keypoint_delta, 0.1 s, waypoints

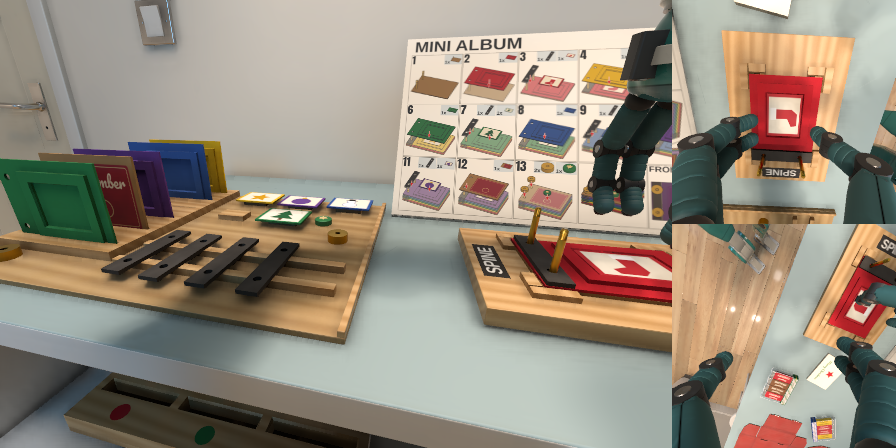R 327 -10 85, 1 100 0, -20 0 98, 114, tips 0 -66 145, 12 65 147, -12 65 147. L 260 82 244, 3 100 0, -24 1 -97, 57, tips 0 38 145, 12 -36 147, -12 -36 147. Base. Head 30 21. Camera 1020, 0 36 93, 100 0 0

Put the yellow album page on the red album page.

R500500500499500495501500505t500500500i500501500m500500500 L498485501502500526492499480t500487500i500512500m500512500 B500500500 E500500
